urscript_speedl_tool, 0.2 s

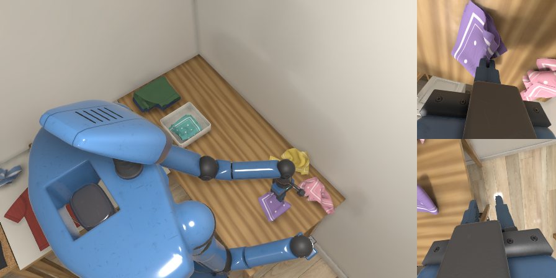R 327 1453 373, 29 93 24, 58 3 -82, 34. L 251 1499 600, 1 99 -16, 78 9 61, 4. Base. Camera 2378, -4 85 52, 100 5 0

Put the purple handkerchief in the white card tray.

speedl(in_tool([0.034, -0.003, -0.085, 0.00, 0.00, 0.00]), a=5) # right
rq_move(164) # right
speedl(in_tool([-0.012, -0.007, -0.088, 0.00, 0.00, 0.00]), a=5) # left
rq_move(255) # left
set_base([0.000, 0.000, 0.00])
